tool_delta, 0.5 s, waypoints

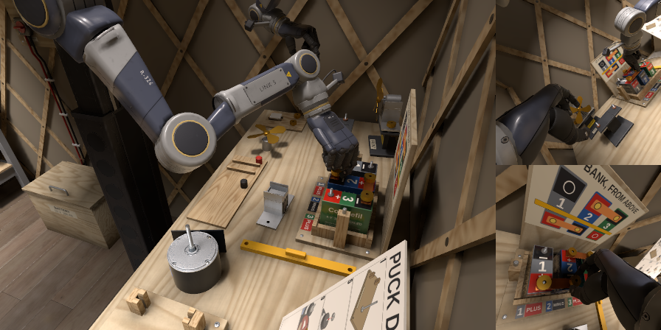R 179 442 600, 0 100 1, 62 0 -78, 10, tips 15 30 124, 16 64 125, 6 45 63, -10 42 56, -22 42 51. L 167 314 981, 36 85 -37, -59 52 61, 31, tips 15 -15 125, 15 -78 125, 6 -43 74, -10 -41 66, -22 -39 59. Base. Camera 574, -3 57 82, 100 5 0

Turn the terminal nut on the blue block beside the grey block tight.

R499502500499500607490t501513496i501491497m500500500r499501499l501499501 L500500500500500500499t500501500i500500500m500499499r500500499l500500499 B499499500
